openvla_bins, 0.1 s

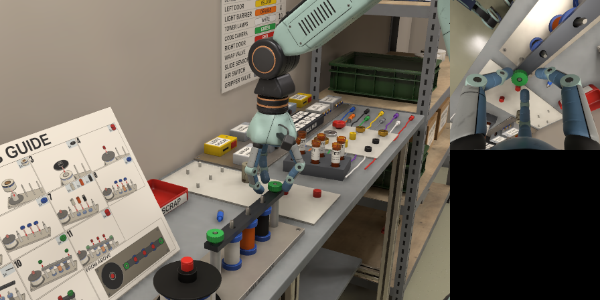R 89 65 1066, 0 94 35, -96 -10 26, 43, tips 0 -32 147, 25 14 146, -25 14 146. Base. Camera 543, 0 -94 -35

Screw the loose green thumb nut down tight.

132 129 127 128 128 128 74 128 128 128 128 128 128 128 128 128 128 128 128
